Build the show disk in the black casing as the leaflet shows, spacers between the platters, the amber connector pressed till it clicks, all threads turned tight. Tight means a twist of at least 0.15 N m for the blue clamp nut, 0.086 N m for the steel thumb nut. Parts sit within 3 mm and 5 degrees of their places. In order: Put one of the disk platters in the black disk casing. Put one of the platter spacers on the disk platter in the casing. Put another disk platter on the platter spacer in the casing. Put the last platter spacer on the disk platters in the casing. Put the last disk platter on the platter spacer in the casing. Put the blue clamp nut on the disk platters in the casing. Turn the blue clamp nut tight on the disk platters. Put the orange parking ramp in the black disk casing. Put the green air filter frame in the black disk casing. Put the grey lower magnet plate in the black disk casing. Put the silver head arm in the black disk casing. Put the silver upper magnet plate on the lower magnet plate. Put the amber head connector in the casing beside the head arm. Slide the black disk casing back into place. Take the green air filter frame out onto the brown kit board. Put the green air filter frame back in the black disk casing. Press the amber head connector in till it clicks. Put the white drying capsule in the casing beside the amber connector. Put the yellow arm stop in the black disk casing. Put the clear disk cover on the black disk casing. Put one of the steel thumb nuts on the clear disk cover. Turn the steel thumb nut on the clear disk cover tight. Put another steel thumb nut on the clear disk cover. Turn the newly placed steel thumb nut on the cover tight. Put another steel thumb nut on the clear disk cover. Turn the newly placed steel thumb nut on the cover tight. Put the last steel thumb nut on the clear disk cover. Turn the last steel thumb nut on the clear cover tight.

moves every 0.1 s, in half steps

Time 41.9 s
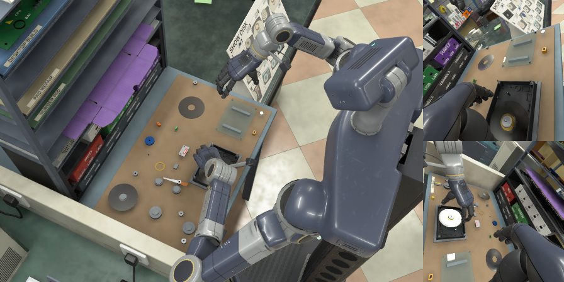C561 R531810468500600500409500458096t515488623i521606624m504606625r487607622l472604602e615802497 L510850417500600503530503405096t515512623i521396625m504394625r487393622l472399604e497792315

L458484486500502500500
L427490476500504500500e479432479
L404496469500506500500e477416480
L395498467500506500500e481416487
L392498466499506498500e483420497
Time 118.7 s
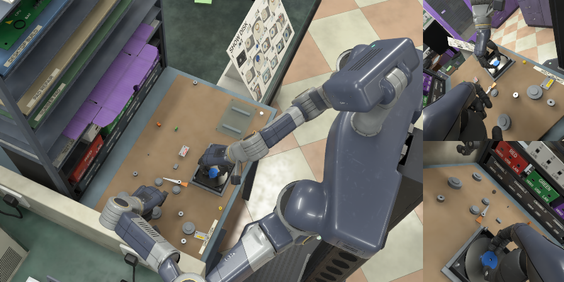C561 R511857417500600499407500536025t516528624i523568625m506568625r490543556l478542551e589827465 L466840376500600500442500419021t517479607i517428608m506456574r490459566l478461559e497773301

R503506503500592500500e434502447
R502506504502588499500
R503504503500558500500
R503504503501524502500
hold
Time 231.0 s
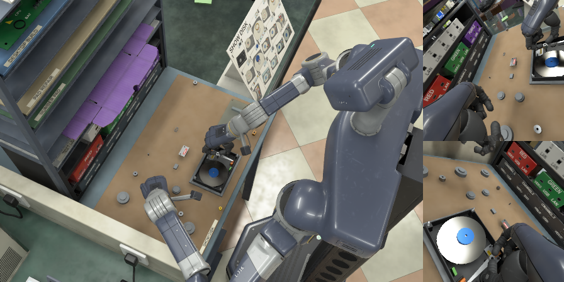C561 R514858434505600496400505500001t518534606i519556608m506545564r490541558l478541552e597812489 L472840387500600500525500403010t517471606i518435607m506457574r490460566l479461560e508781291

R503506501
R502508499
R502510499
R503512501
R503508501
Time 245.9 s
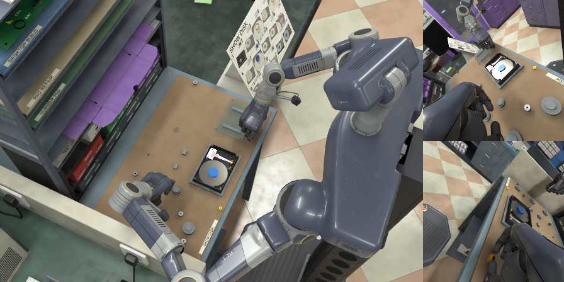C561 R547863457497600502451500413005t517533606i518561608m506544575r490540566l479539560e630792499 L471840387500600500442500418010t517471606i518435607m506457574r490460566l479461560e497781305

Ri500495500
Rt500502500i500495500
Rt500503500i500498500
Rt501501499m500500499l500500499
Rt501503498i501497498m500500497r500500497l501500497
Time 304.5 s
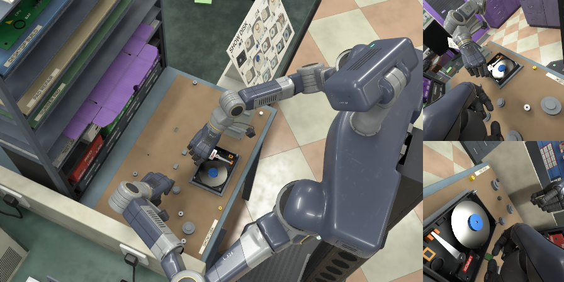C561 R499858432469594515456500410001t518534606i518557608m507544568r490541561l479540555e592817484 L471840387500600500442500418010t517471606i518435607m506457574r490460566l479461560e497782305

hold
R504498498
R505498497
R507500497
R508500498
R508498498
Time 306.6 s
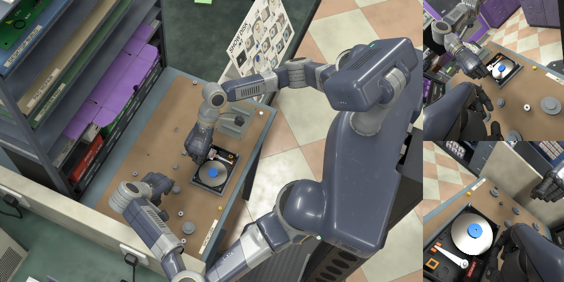C561 R502858431501600500456500410000t518540606i520551608m507544572r490540564l479539558e581812485 L471840387500600500442500418010t517471606i518435607m506457574r490460566l479461560e497782305

R503486501m500500497r500500497l500501498
R501478502t500501500i500499499m500500498r500501499
R503474505t500497501i499504500m500500501r500500501l500500501
R503472507t500492500i498510500
R502472510t500490501i498512500m500501503r500500502
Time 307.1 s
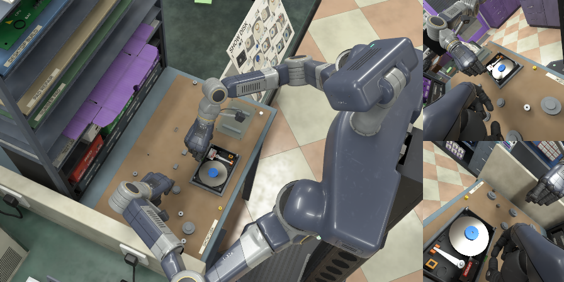C561 R502853432501600500456500410000t517538606i519553608m507544570r491540563l479540556e580810487 L471840387500600500442500418010t517471606i518435607m506457574r490460566l479461560e497782305

R502478510m500500502r500500502l500500502
R503488505t500497500m500500502
Rm500500502r499500502l500500502
hold
Rr500500501
R501500497497500495500
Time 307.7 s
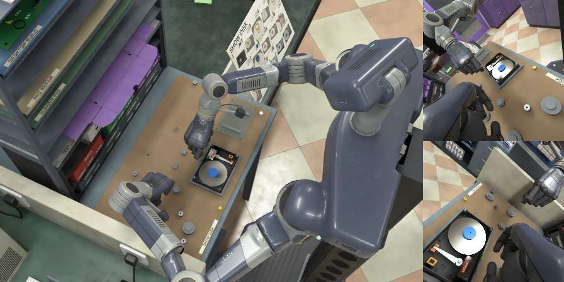C561 R502849433501600500456500410009t517530606i518564608m507544574r490540566l479539559e580809488 L471840387500600500442500418010t517471606i518435607m506457574r490460566l479461560e497782305

R499502494493502485500
R497508493490504478500
R496518491486504474500
R498524492487502477500
R500524496494502487500
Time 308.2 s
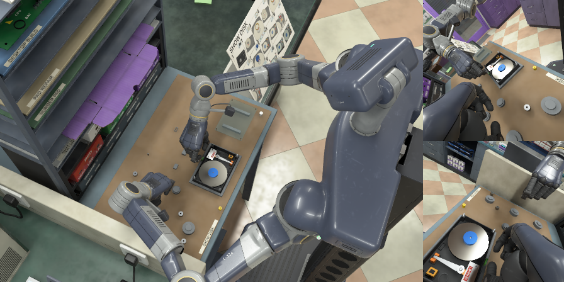C561 R501853431520597490454500411009t517530606i518564608m507544574r490540566l479539559e573808485 L471840387500600500442500418010t517471606i518435607m506457574r490460566l479461560e497782305

R504518498
R504508498
hold
hold
hold
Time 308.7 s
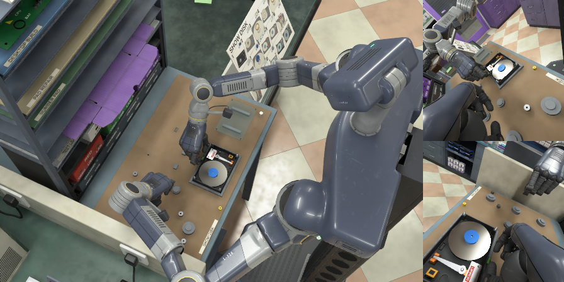C561 R501856431522597489453501411009t517530606i518564608m507544574r490540566l479539559e573809484 L471840387500600500442500418010t517471606i518435607m506457574r490460566l479461560e497781305

R503510501
R505518502498500501500e502502499
R504520500
R501516502
hold
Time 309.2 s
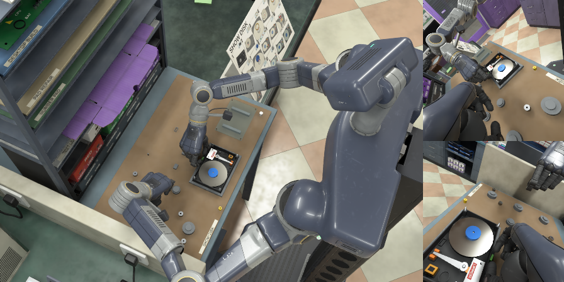C561 R502860431522597488453500412009t517530606i518564608m507544574r490540566l479539559e573810484 L471840387500600500442500418010t517471606i518435607m506457574r490460566l479461560e497781305

hold
Rt500504500i501496500
Rt500505500i501495500
Ri501495500
Ri500495500
Ri500495500
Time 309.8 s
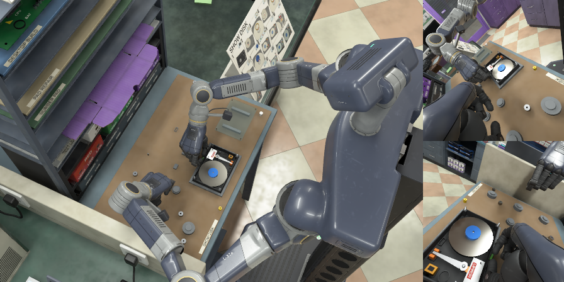C561 R501860431522597489453500411001t518535606i519558608m507544574r490540566l479539559e573810484 L471840387500600500442500418010t517471606i518435607m506457574r490460566l479461560e497782305

Rt500501500i500495500
Rt500498500i500499499
R504502500t501501498i501497497m500500498r500500498l500500498
Rm500500497r500500497
Rt501504499i501496498m500500497l501500497
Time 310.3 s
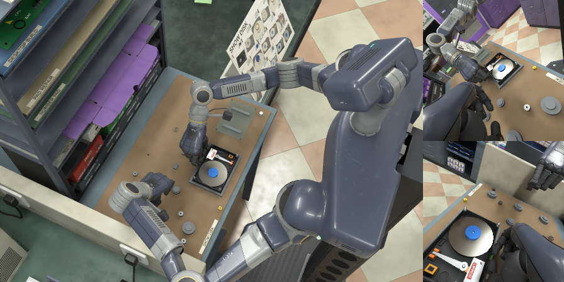C561 R501860431521597489453500412001t518535605i519557608m507544572r490540564l478539558e574810484 L471840387500600500442500418010t517471606i518435607m506457574r490460566l479461560e497782305

Rm500500497r500500497
Rt500503500m500500497r500500497l501501498
Rm500500497l500500498
R502498499m500500497r500500497l500500498
R502492499
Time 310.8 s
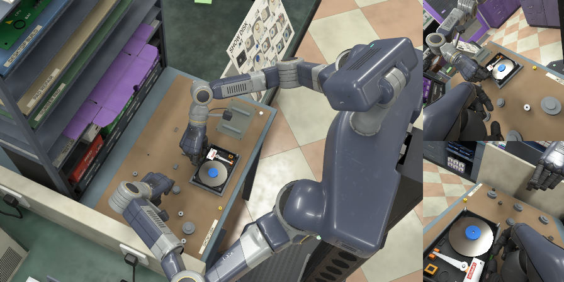C561 R501860431522597488454500411001t518535606i519557608m507544568r491540560l479540555e573810484 L471840387500600500442500418010t517471606i518435607m506457574r490460566l479461560e497781305

R503486501t500503499m500500497r500501498l500501498
R501474502t500502498i500498499m500500498
R504466500m499500500r499502500l500501500
R523466492494500496500m500500502r499501501
R547472483490498492500l500500501
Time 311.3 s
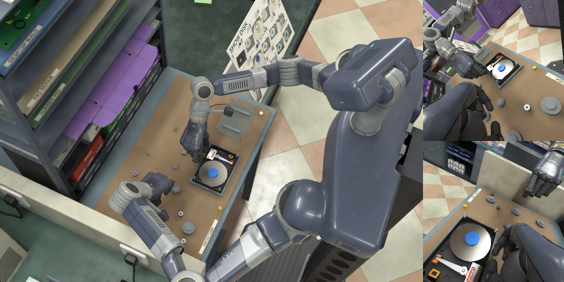C561 R503853430523596487454499411001t517535606i518557608m506544566r490542559l478541553e574809485 L471840387500600500442500418010t517471606i518435607m506457574r490460566l479461560e497781305

R568484475484498490500t501501499m500500502r500500501e540518501
R580496472481498487500
R576506474483498486500
R562514478485498487500t500502500i501496499l501500501
R538524487i501497499
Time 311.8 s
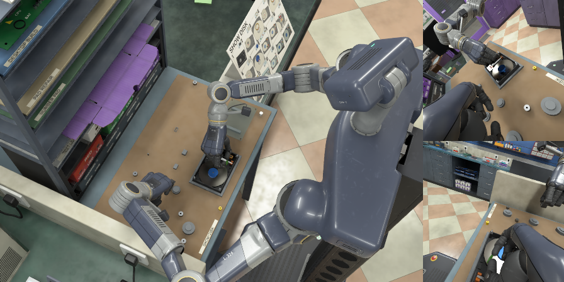C561 R522853423533590473454491411001t518535606i519557608m506544568r490542560l478541554e588816483 L472840387500600500442500418010t517471606i518435607m506457574r490460566l479461560e497781305

R517530494497500497500
R505520497t500503499
R502506499
hold
hold
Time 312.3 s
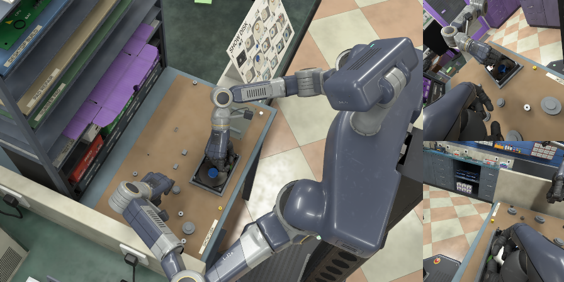C561 R524857422535589472454490412001t518534607i519556608m506544568r490542560l479541555e590818481 L471840387500600500442500418010t517471606i518435607m506457574r490460566l479461560e497781305

R499504498501492497500
R497510497505486496500
R497512497504488498500
R501508497502494499500
R504504498
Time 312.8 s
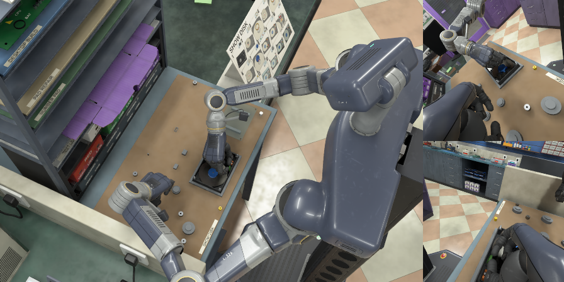C561 R523859421539589477461493408001t518534607i519556608m506544568r490542560l479541555e584816481 L471840387500600500442500418010t517471606i518435607m506457574r490460566l479461560e497781305

hold
R503502501
hold
R502502499
hold
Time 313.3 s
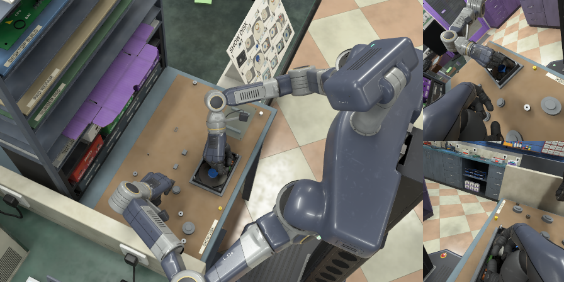C561 R523860421539589477461493408001t518534607i519556608m506544568r490542560l479541555e584817481 L471840387500600500442500418010t517471606i518435607m506457574r490460566l479461560e497781305

R503500501
R501498502
R502498504
hold
R503500503
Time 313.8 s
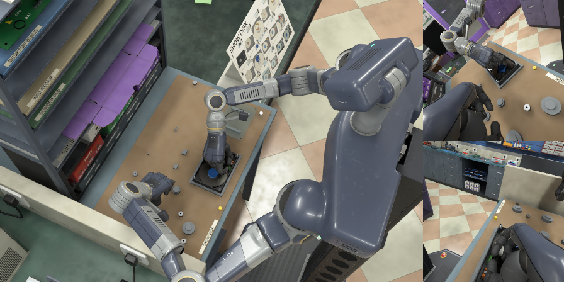C561 R523860422539589477461493408001t518534607i519556608m506544568r490542560l479541555e584817481 L471840387500600500442500418010t517471606i518435607m506457574r490460566l479461560e497781305

hold
hold
Ri500498499
R502502499t500502501i500498501m500499507r500499506l500498505
Rt500503501i500497501
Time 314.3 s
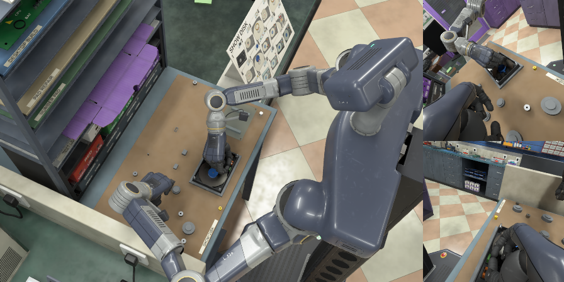C561 R523860422539589477461493408000t518538606i519553608m506543571r490541563l479539557e584817481 L471840387500600500442500418010t517471606i518435607m506457574r490460566l479461560e497781305

R504502498t500504501m500500505l500499504
R505502497t500504500
Rt500501499i500498499
Rt500502498i501496498m500500498r500500498l500501498
Rm500500497r500500497l501500497
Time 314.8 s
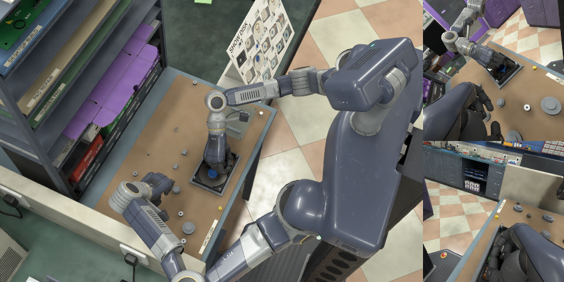C561 R524861422539589477461493408000t518540606i520551608m506543573r490541565l478539559e585817481 L471840387500600500442500418010t517471606i518435607m506457574r490460566l479461560e497781305

Ri500497498m500500497r500500497l501500497
R503492501m500500497r500500497l500500498
R503484501m500500497l500501498
R502470499r500501498
R502456499500502500500
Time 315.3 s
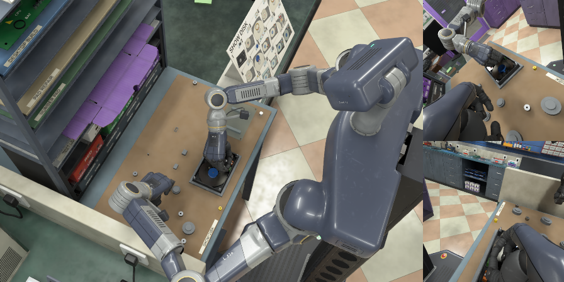C561 R524857422539589477461493408000t518539606i519551608m506544569r490541561l479540555e585816481 L471840387500600500442500418010t517471606i518435607m506457574r490460566l479461560e497781305

R505458506506518504500
R509468514514538507500
R510480517520554506500t500502499i501498499e571516496
R511488519523560507500e577520484
R509492520522560510500e575524472
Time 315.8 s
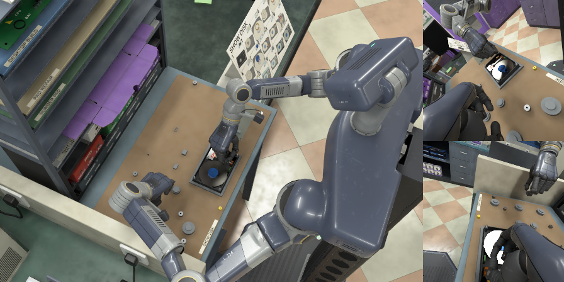C561 R525850426523595478426502433000t518539606i520551608m506543569r490541561l479540555e599820480 L472840387500600500442500418010t517471606i518435607m506457574r490460566l479461560e497781305

R508492518522562510500i500499499e568524462
R508492518524562509500
R508492518524562509500
R508494518524560509500
R508494518524560509500
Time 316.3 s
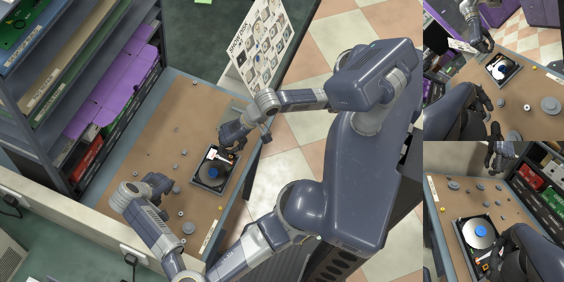C561 R526848431505600491401503486000t518540606i520551608m506543569r490541561l479540555e615825470 L471840387500600500442500418010t517471606i518435607m506457574r490460566l479461560e497781305

R505494515519552507500
R503496512513538505500
R503500507510520502500
R503500503
hold
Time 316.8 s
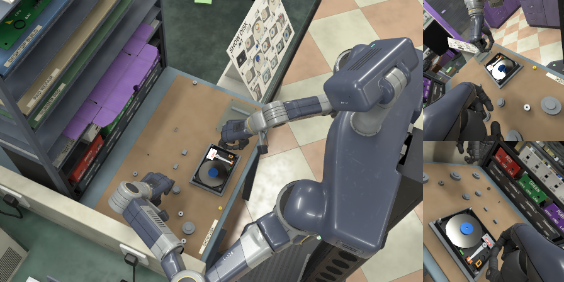C561 R526847434500600500401500510000t518540606i520551608m506543569r490541561l479540555e616826467 L471840387500600500442500418010t517471606i518435607m506457574r490460566l479461560e497781306

R504500500500500500500
hold
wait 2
Rt507503501i499504502m500500502
Rt529516499i497531513m499502524r500496509l501499503
Rt541531491i501569506m497535554r498511544l500500522
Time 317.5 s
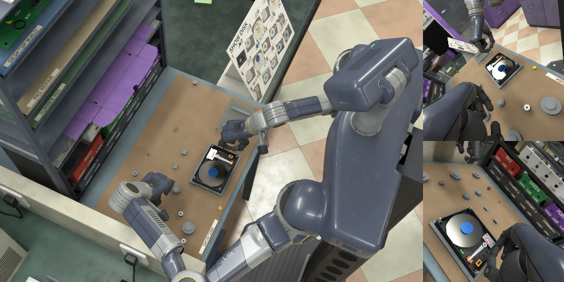C561 R526847434500600500401500510000t521541607i519554609m506543570r490541561l479540555e616826467 L471840387500600500442500418010t517471606i518435607m506457574r490460566l479461560e497781306

Rt537543479i505581488m496590544r493557558l491525546
Rt516547469i508559477m499606508r492602528l481569537
Rt496538473i507526482m501576480r495589498l481581508
Rt491523481i504505495m502520488r499547481l486550491
Rt493507495i500493507m501498501l497515490
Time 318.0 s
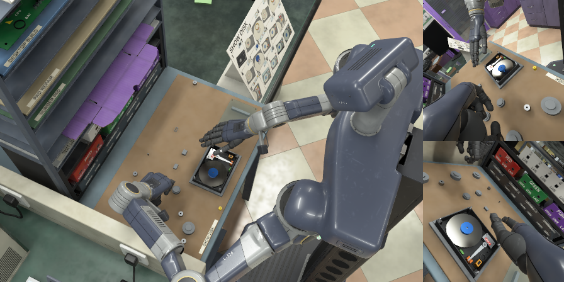C561 R526847434500600499401500510031t561599576i525642599m504649607r483635607l460611597e616826467 L471840387500600500442500418010t517471606i518435607m506457574r490460566l479461560e497781306

Rt498490507i492466524m499468517r500489507l498501498
Rt493473515i490435527m500421506r503439515l505471511
Rt482460512i493425517m501407473r506407487l515433498
Rt469453500i499443504m502433455r506420455l518428472
Rt476467495i501471497m502474463r504462450l510454459
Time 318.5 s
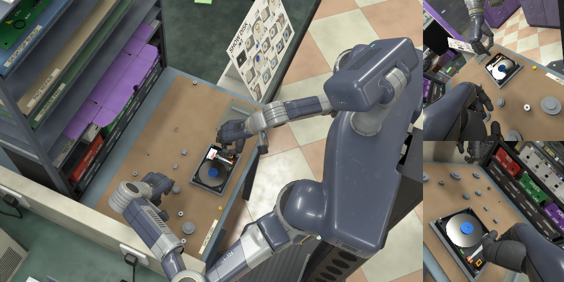C561 R526847434500600500401500510000t539565586i516562628m505549593r489547595l472551592e616826467 L471840387500600500442500418010t517471606i518435607m506457574r490460566l479461560e497781306

Rt485481495m501495486l505488469
Rt494493499i500496499m501498493l503499490
Rt496496498m500500494r500500497l501501496
R502508499i501496499l501501497
R502520499m500500498
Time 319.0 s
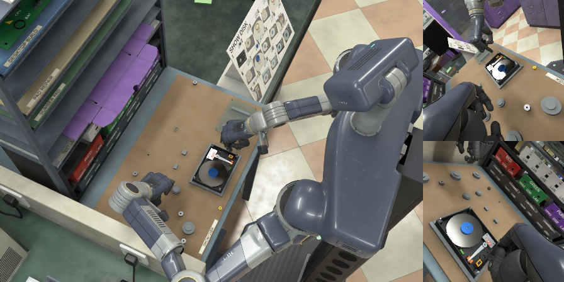C561 R526848434500600500401500510000t522545581i517551625m506544575r490540567l478539561e616826467 L471840387500600500442500418010t517471606i518435607m506457574r490460566l479461560e497781306

R503522501
R504520500
R503512501
R502504499
hold
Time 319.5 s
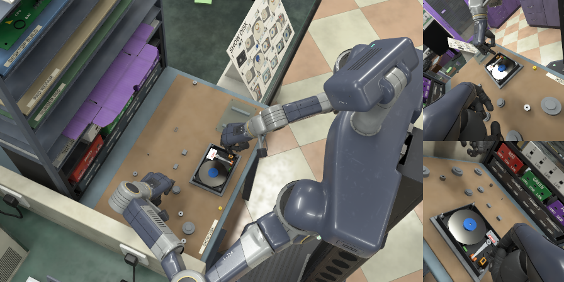C561 R526852434500600500401500510000t521544580i518548625m506544574r490540566l478539559e617824470 L471840387500600500442500418010t517471606i518435607m506457574r490460566l479461560e497781306

hold
R502512499
R502524499
R503522501
R503514501
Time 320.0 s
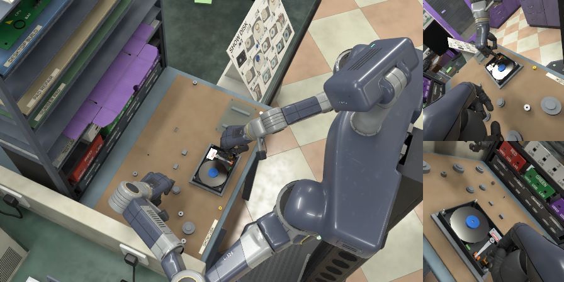C561 R526856434500600500401500510000t521544580i518548625m506544574r490540566l478539559e618824471 L471840387500600500442500418010t517471606i518435607m506457574r490460566l479461560e497781306

R504510500503500501500
R504510500
R505514502i499500500
R508516503
R508518503
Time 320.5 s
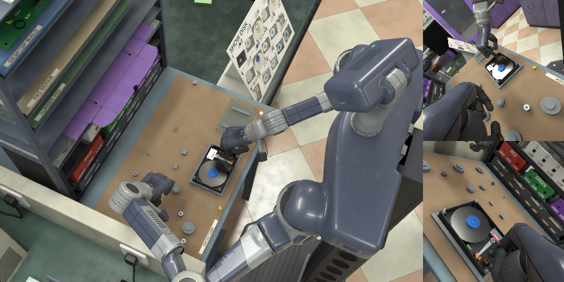C561 R526857433498600500401498510000t521544580i517547624m506544574r490540566l478539559e618823472 L471840387500600500442500418010t517471606i518435607m506457574r490460566l479461560e497781306

R509522505
R509526505i499501500
R511528504i499502501
R511528504
Ri499503501
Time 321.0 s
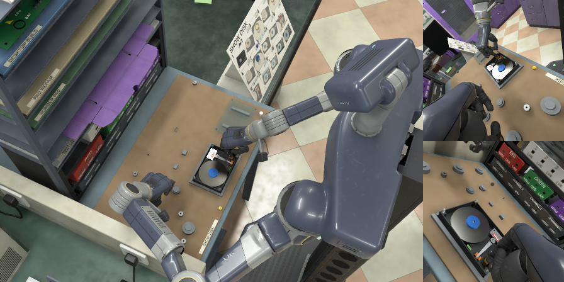C561 R526857433497600500401497510000t521544580i517547624m506544574r490540566l478539559e619822473 L471840387500600500442500418010t517471606i518435607m506457574r490460566l479461560e497781306

R509520505e503504492
R506510504
R503500503i499502501
R503490501
R503478501
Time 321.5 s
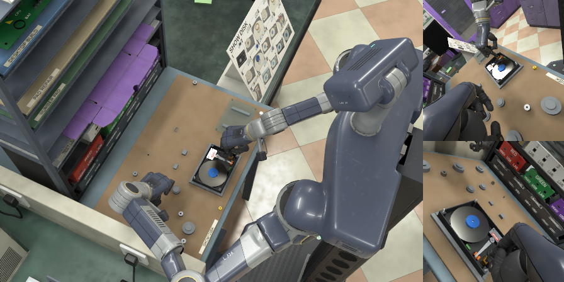C561 R526855434500600500401500510000t521544580i517548625m506544574r490540566l478539559e618824471 L471840387500600500442500418010t517471606i518435607m506457574r490460566l479461560e497782306

R503470501i500501500
R504480498i500501500
Ri500501500
R502498499
Ri500502501
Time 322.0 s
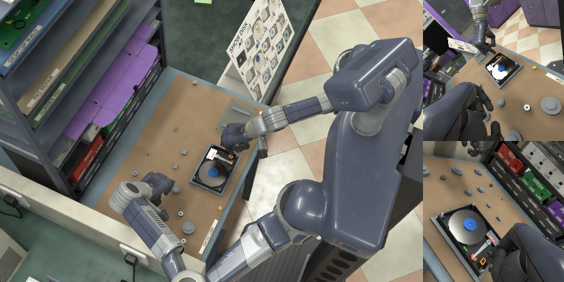C561 R526852434500600501401500510000t521544580i518546624m506544574r490540566l478539559e617825470 L471840387500600500442500418010t517471606i518435607m506457574r490460566l479461560e497781305

Ri500502501
Re491492519
Re478482543
Re471474555
Re467468557
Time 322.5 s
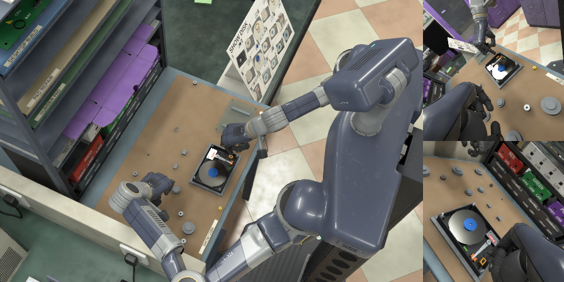C561 R526852434500600501401500510000t521544580i518548625m506544574r490540566l478539559e613821477 L471840387500600500442500418010t517471606i518435607m506457574r490460566l479461560e497782306

Re465464558
Re460460556
Re463462548
hold
hold
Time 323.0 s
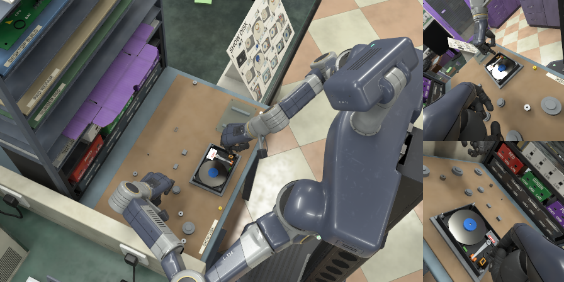C561 R526852434500600501401500510000t521544580i518548625m506544574r490540566l478539559e604812490 L471840387500600500442500418010t517471606i518435607m506457574r490460566l479461560e497781305

hold
R503488501
R503478501
R502484499
hold
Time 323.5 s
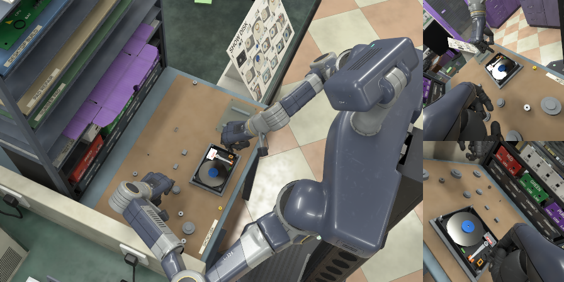C561 R526849434500600501401500510000t521544580i518548625m506544574r490540566l478539559e604812490 L471840387500600500442500418010t517471606i518435607m506457574r490460566l479461560e497781305

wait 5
R502500499
hold
hold
hold
Rt499500507i498509502
Rt498493528i497523504
Rt495469542i497544502
Rt495447534i499545499l501500500
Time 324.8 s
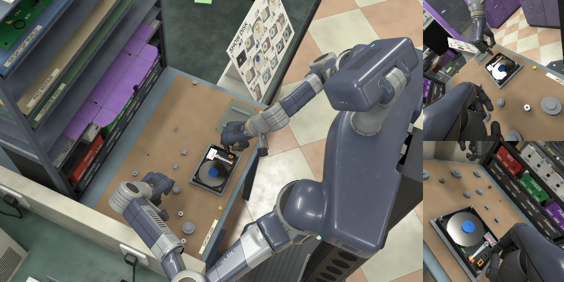C561 R526849434500600501401500510003t519537607i515567628m506544574r490540566l478539559e604813489 L471840387500600500442500418010t517471606i518435607m506457574r490460566l479461560e497781305

Rt496452516i500539495
Rt499474502
Rt500491499
Rt500496499
hold
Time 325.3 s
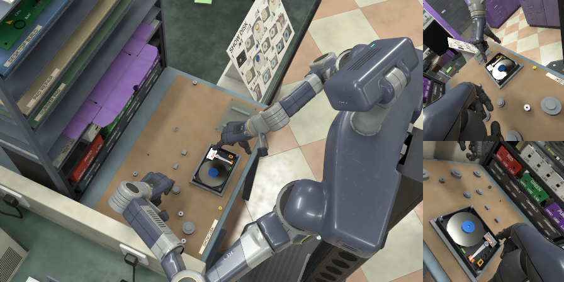C561 R526849434500600501401500510069t515490624i515604624m506544574r490540566l479539559e604813489 L471840387500600500442500418010t517471606i518435607m506457574r490460566l479461560e497781305

R503500503500502500500t500508501i500494501
R509504509500508500500t500515500i500488501
R513508514500514500500t500514499i500488501
R515508517500516500500t500510494i500493499
R516506521500518500500t500511488i500491490
